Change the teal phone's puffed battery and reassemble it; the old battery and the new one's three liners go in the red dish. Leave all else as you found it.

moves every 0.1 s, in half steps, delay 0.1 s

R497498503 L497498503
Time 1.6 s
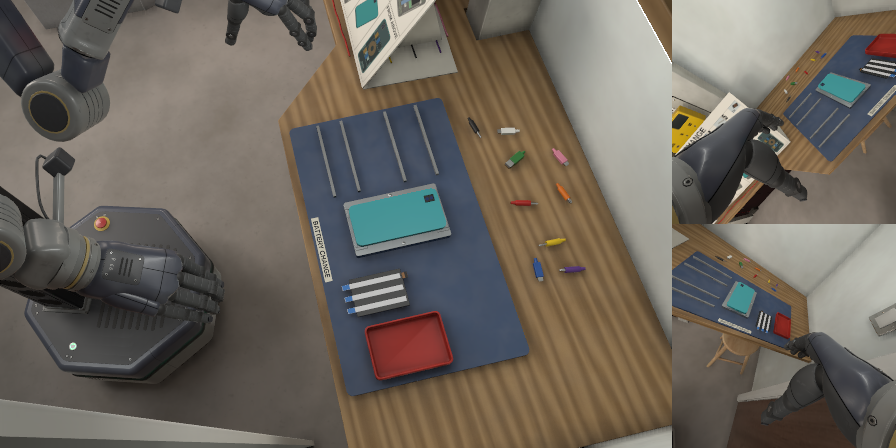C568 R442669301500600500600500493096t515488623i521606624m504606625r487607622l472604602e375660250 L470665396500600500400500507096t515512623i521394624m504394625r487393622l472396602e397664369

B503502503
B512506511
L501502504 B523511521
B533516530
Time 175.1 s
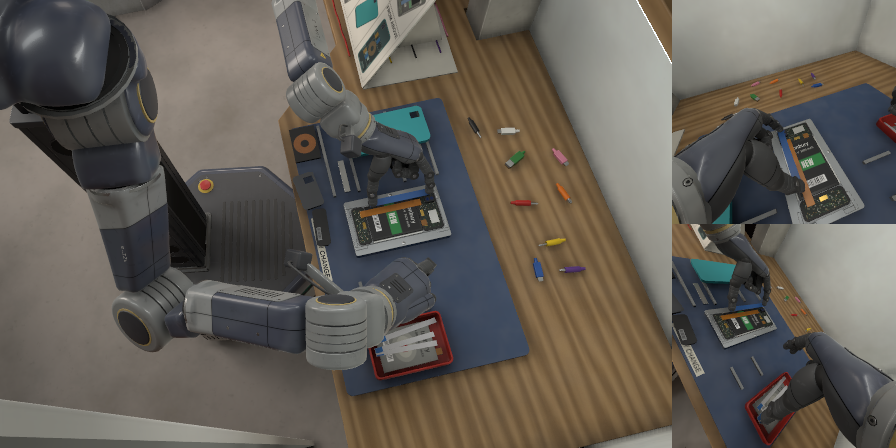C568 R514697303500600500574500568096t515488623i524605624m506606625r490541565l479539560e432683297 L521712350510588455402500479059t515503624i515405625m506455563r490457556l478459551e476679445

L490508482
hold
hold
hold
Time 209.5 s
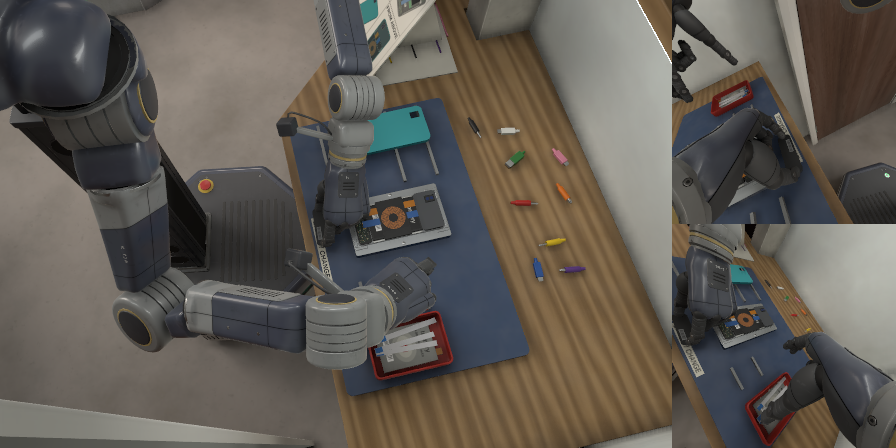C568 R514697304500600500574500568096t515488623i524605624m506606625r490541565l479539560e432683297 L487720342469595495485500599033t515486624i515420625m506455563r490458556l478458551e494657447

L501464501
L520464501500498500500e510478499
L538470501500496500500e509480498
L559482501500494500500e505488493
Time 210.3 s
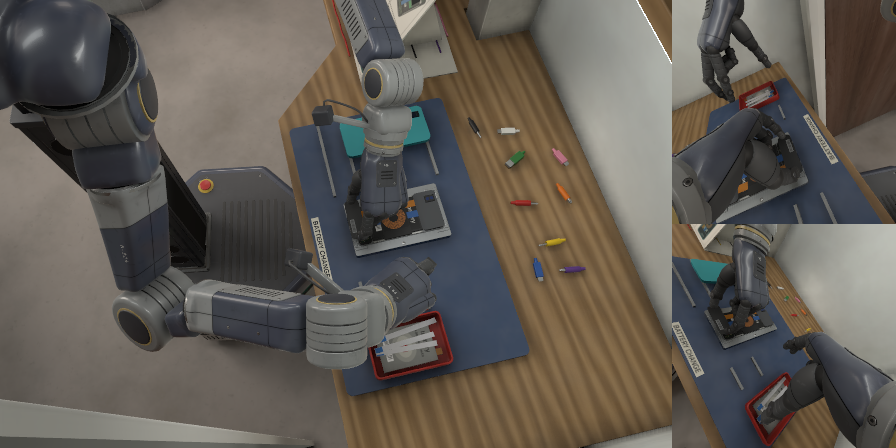C568 R514697304500600500574500568096t515488623i524605624m506606625r490541565l479539560e432683298 L503712342469595494480500598033t515486624i515420625m506455563r490457556l478458551e496652445

hold
hold
L496504504
L496510504499498499500
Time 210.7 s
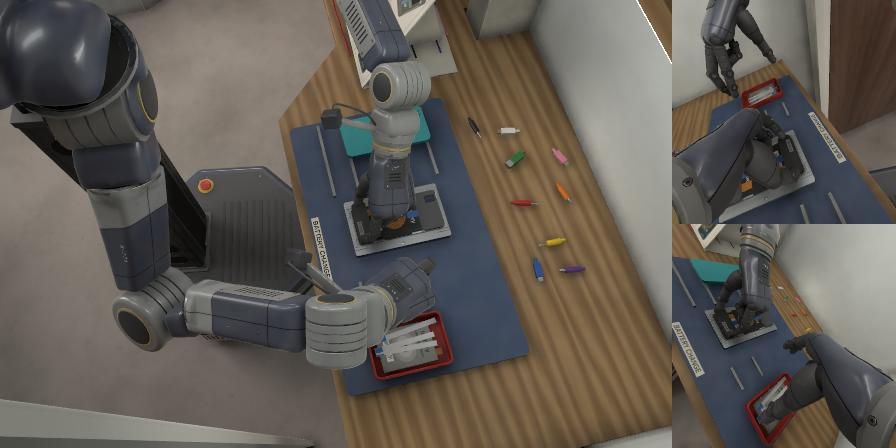C568 R514697304500600500574500568096t515488623i524605624m506606625r490541565l479539560e432683298 L505713341469595494479500598033t515486624i515420625m506455563r490457556l478458551e495653444

L497512503
L497510503
L497508503
L499508501
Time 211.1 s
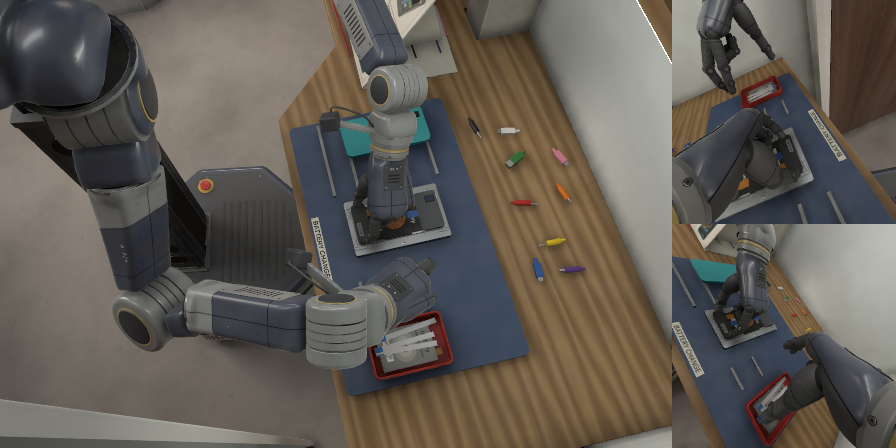C568 R514697304500600500574500568096t515488623i524605624m506606625r490541565l479539560e432683298 L505715342470595493478500598033t515486624i515420625m506455563r490457556l478458551e495655445

L500512503
L498518504
L498520504
L498524504
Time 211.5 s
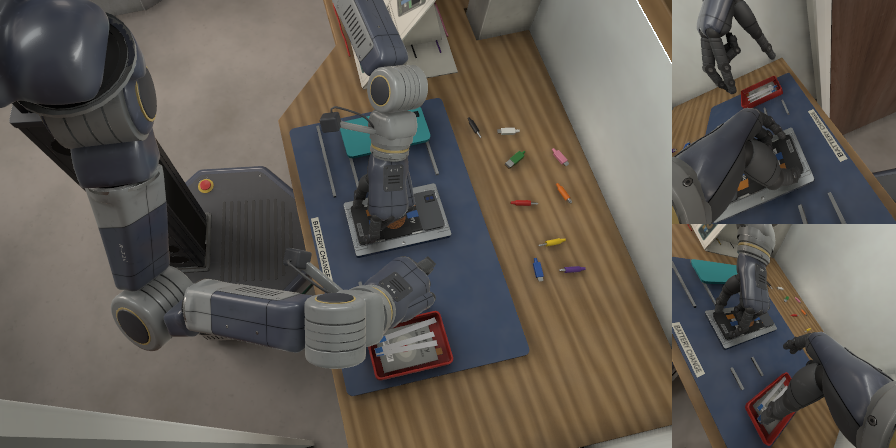C568 R514697304500600500574500568096t515488623i524605624m506606625r490541565l479539560e432683298 L505716341470595492478501598034t516487624i515421625m506455563r490457556l478458551e494655445

hold
L497522505
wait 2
L497516505
L494512505
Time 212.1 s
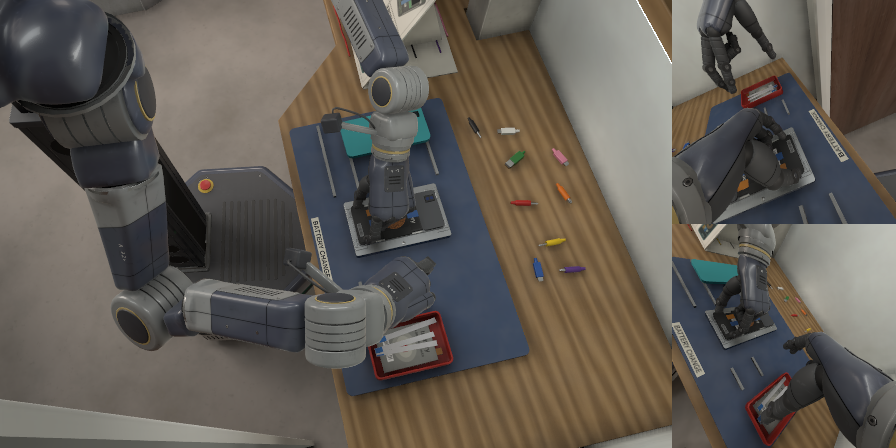C568 R514697304500600500574500568096t515488623i524605624m506606625r490541565l479539560e433683297 L505716341470595492478501598034t517488624i516422625m506455563r490457556l478458551e494656444

L494504505
L494496505
L496492504
L497492503
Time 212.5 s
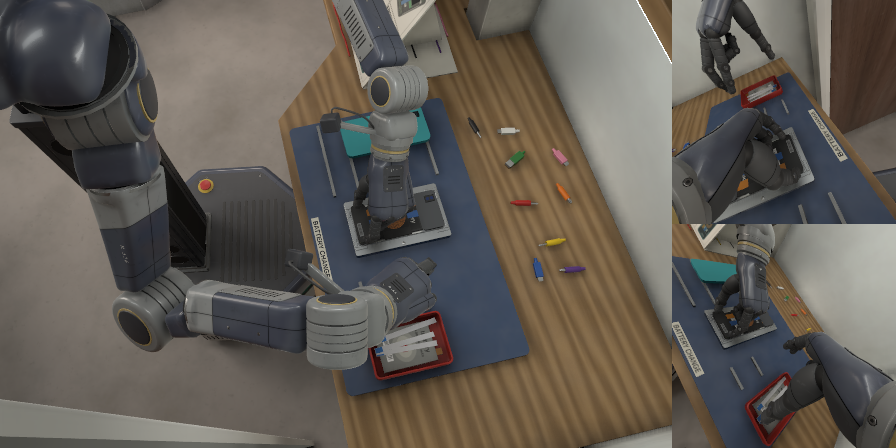C568 R514697304500600500574500568096t515488623i524605624m506606625r490541565l479539560e432683297 L505716342470595493478500598034t516487624i515422625m506455563r490457556l478458551e494656445

L497494500500502500500e505490493
L496496498500504500500
L497500500
L499504501
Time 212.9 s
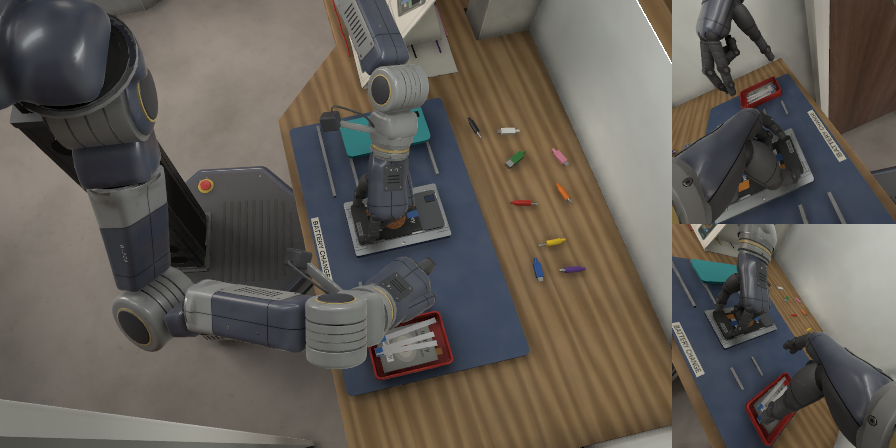C568 R514697304500600500574500568096t515488623i524605624m506606625r490541565l479539560e432683297 L505715341470595494480500598034t515487624i515422625m506455563r490457556l478458551e495654444

L499508501
L499512501
L500516503
L500520503
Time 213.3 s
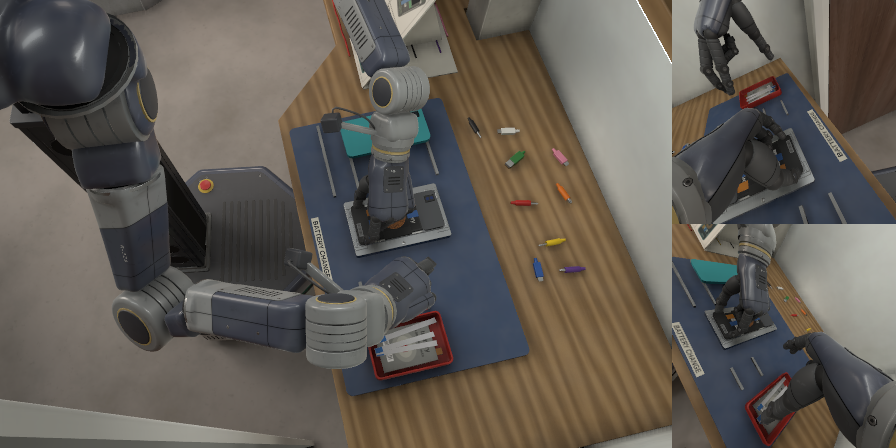C568 R514697304500600500574500568096t515488623i524605624m506606625r490541565l479539560e432683298 L505716341470595493480501598034t516487624i515422625m506455563r490457556l478458551e495655444

L500526503
L498528504
L498528507
L497528508
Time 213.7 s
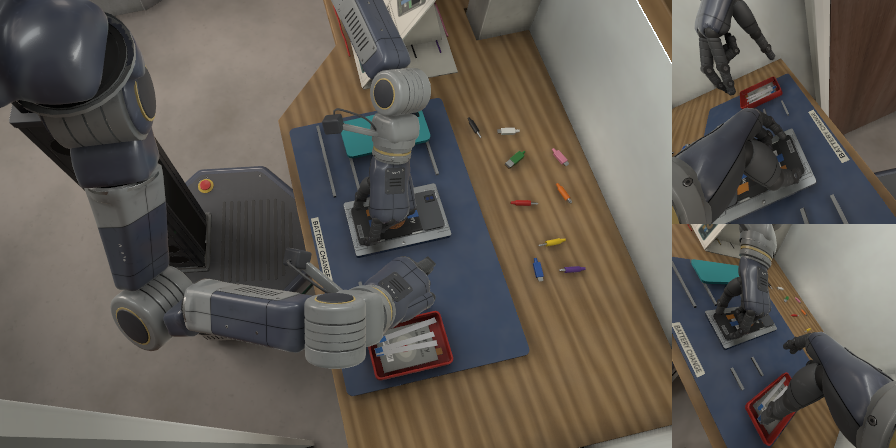C568 R514697304500600500574500568096t515488623i524605624m506606625r490541565l479539560e432683298 L505716341470595492480501598034t517488624i516422625m506455563r490457556l478458551e494655443

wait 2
Rm500499500
Ri497500500m499485500
Ri494500500m499453485
Ri493500500m499445465
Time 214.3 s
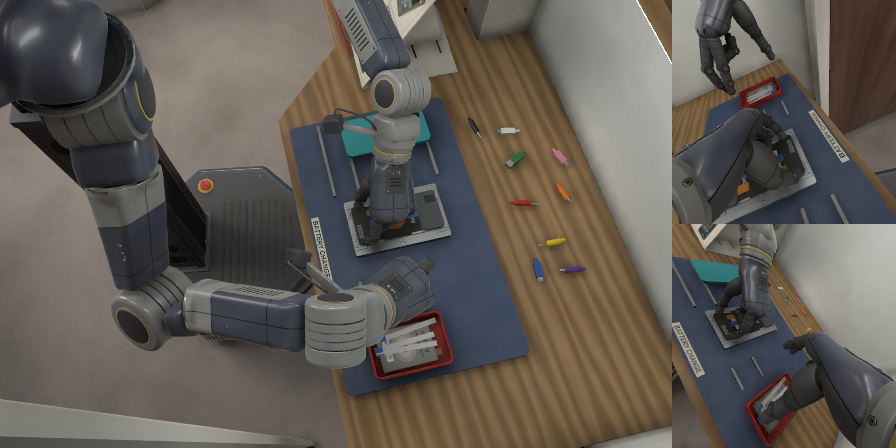C568 R514697304500600500574500568096t515488623i523606624m506602625r490541565l479539560e433683297 L505716341470595492480501598034t517488624i516422625m506455563r490457556l478458551e494656443

Ri494500500m501459454
Ri497500500m500483466
Rm501495484
Rt500499500m501499494
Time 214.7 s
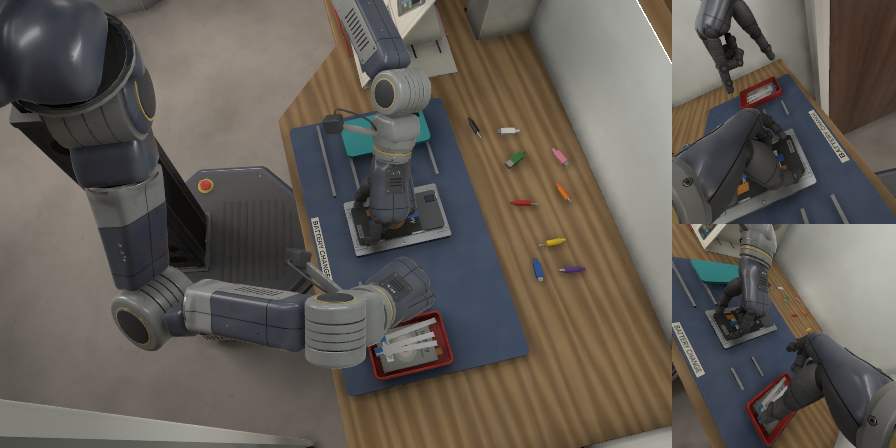C568 R514697304500600500574500568072t515488623i515605624m506545580r490541565l479539560e433683297 L505716341470595492480501598034t517488624i516422625m506455563r490457556l478458551e494656443

hold
Rt500508501i500493501m500500499 L495524507t499484498i501513498m500500501r500500501l501501500
Rt500513501i500488501 L495516507t498491500i500506500m500501505r500501502l500501501
Rt500515501i500488500 L494510508t498500500i499497500m500500506r500502505l501504505
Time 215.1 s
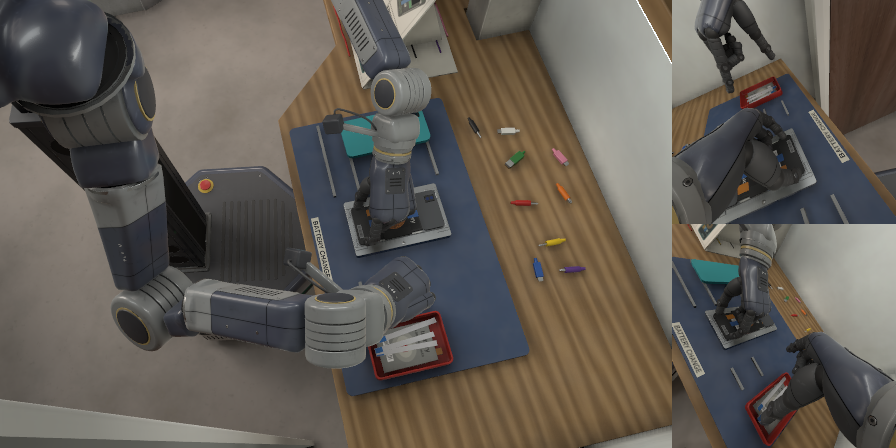C568 R514697304500600500574500568069t515489623i515602625m506544574r490541565l479539560e433683297 L505716341470595493480501598034t517488624i516422625m506455563r490457556l478458551e494656443

Ri500493499 L493506507t498503500i499495500m500502508r500502508l501502505
Rt500504499 L494502505t498504500i499494500m500500507r500501507
Rt500503498i500497500 L496498504t497505500m500500505l500500502
Rt500505500i500487500m500500499l500500499 L494494502t497506500i499494500r500500502l500500502
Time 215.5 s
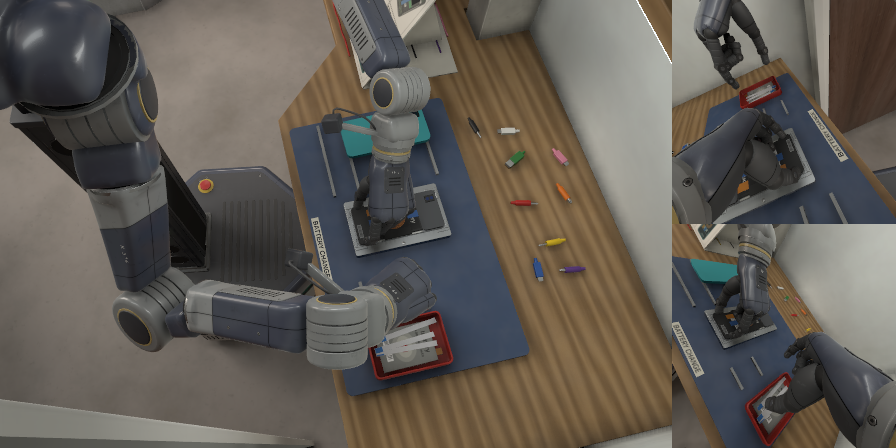C568 R514697304500600500574500568048t515504625i515590625m506544575r490541565l479539560e432683297 L505716341470595493480500598034t516487624i515419625m506457572r490460564l479461556e495655444

Rt500501500i500498500l500501500 L496490501
R498500510500496500500t500501500 L499486501t501500500i500500501l500500502
R499502520500490503500t500499500 L500484503i500502500
R498502534501482507500m500500501 L497476503t501498500
